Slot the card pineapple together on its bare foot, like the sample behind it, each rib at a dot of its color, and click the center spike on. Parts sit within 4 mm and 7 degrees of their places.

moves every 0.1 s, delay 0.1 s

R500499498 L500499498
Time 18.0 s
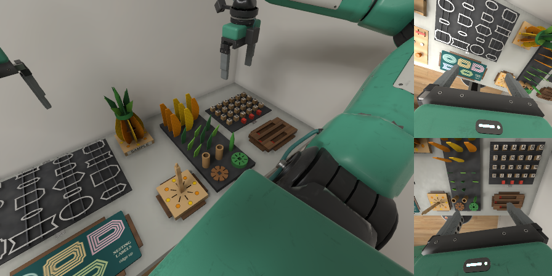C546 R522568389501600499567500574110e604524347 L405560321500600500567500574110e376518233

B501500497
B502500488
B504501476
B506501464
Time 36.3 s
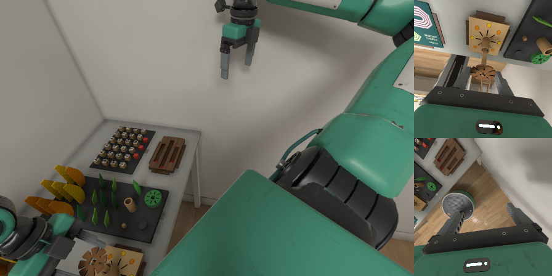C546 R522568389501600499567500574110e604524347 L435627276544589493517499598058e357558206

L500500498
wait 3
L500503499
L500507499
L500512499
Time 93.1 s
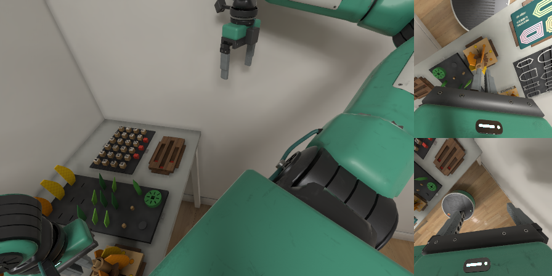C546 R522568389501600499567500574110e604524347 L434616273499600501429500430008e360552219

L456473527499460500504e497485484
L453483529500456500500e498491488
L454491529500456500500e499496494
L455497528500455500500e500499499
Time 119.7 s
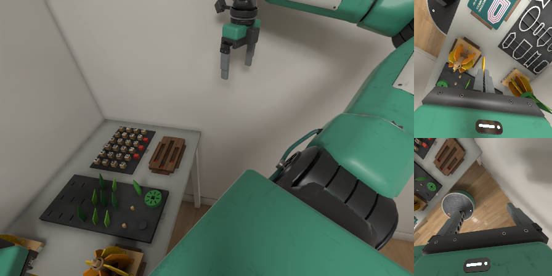C546 R522568389501600499567500574110e605525347 L416613264499600501403499476002e355568193

L530533498500520500500
L521528514500510500500
L512521521
L506512517
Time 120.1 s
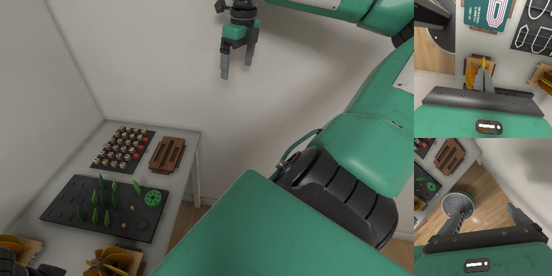C546 R522568389501600499567500574110e604525347 L431628259499600501401499517002e358577203

L503506509500500500500
hold
hold
hold
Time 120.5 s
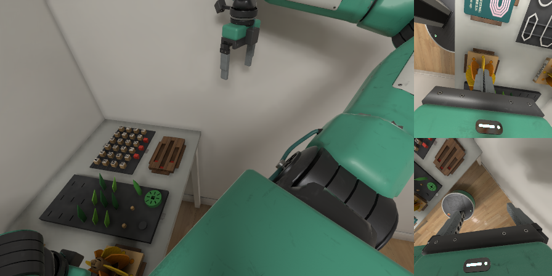C546 R522568389501600499567500574110e604525347 L433632264499600500402499517002e359580208

hold
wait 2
L499500499
hold
hold
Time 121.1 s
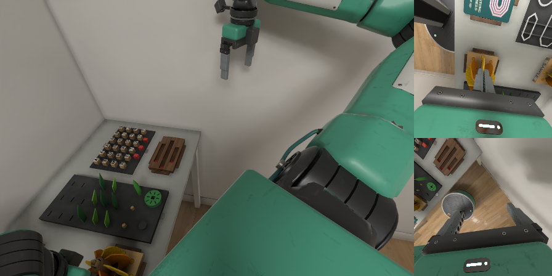C546 R522568389501600499567500574110e604525347 L432632264499600500401499517002e359580208

L500499499
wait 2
L501501500
L502503502
L502503503
L502502503
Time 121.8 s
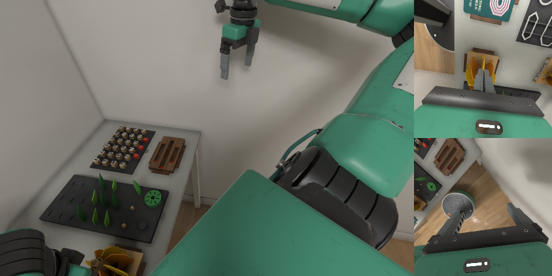C546 R522568389501600499567500574110e604525347 L433632265499600500401499517002e359581209

L502501503
L501500504
L501500505
hold
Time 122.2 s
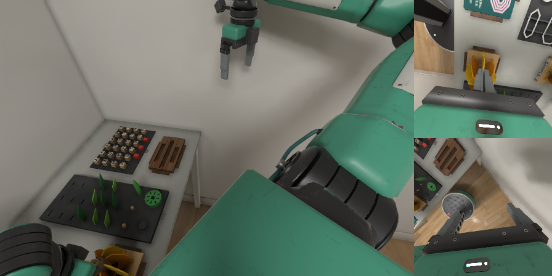C546 R522568389501600499567500574110e604525347 L433633267499600500401499517002e360581211

hold
hold
hold
L500501499502500499500
L500502499
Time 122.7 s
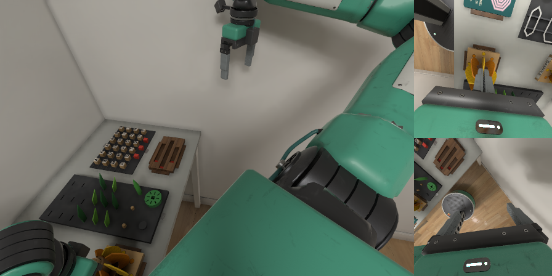C546 R522568389501600499567500574110e604525347 L433633268499600500401499517002e360581211

L500503498
L501505499
L501506499
L500506499
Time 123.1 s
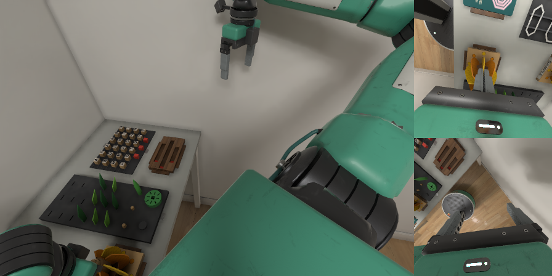C546 R522568389501600499567500574110e604525347 L433635268500600502401500517002e360582210

L500506499
L500506498
L500506498
hold
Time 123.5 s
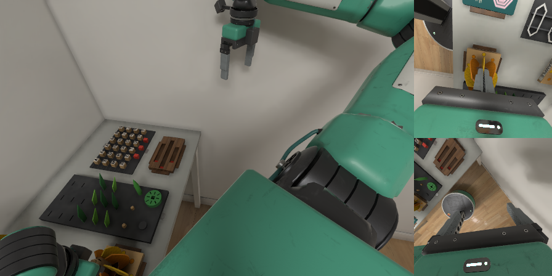C546 R522568389501600499567500574110e604525347 L433637268500600502401500517002e360584210

L500499499
hold
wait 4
L501500499501500500509
hold
